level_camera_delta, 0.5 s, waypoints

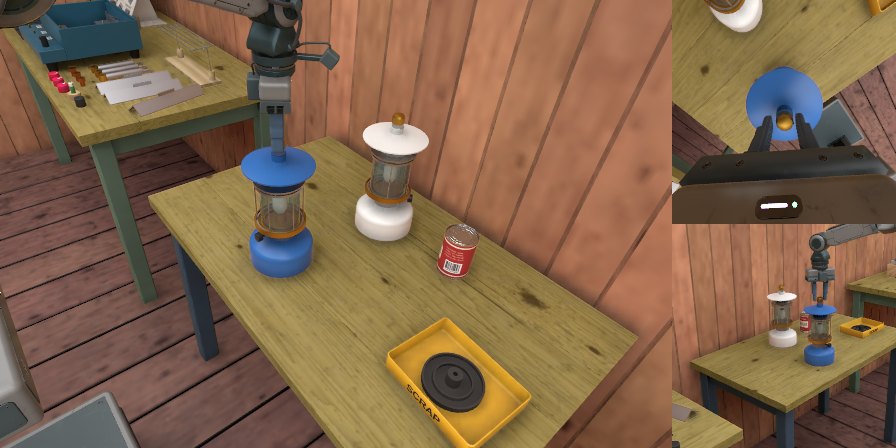R -82 379 694, 0 100 -1, 9 -1 -100, 32. Base. Camera 661, 3 63 78, 100 -5 0

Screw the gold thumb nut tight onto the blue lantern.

R500500500500436500485
